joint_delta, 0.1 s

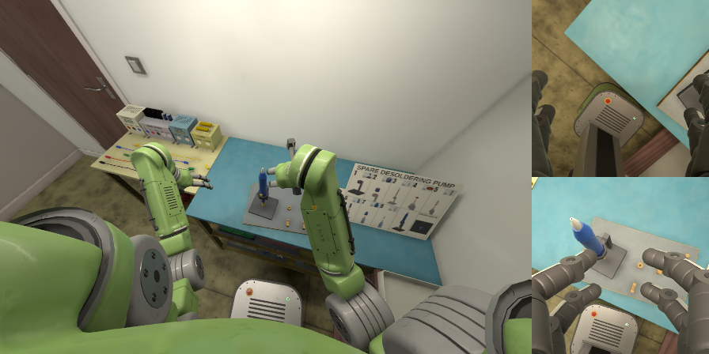R joints -34 -42 94 85 123 131 -127, 442 1 380, 52 17 -84, 31 -95 0, 40, tips 19 -28 147, 18 28 147, -18 28 147, -18 -28 147. L joints 30 -32 75 78 127 148 -140, 415 359 233, 18 -2 -98, 60 -79 13, 126, tips 18 74 147, 18 -74 147, -18 -74 147, -18 74 147. Torso joints 809. Base. Camera 104 12 845, 57 9 -82, 15 -99 0

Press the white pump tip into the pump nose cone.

done
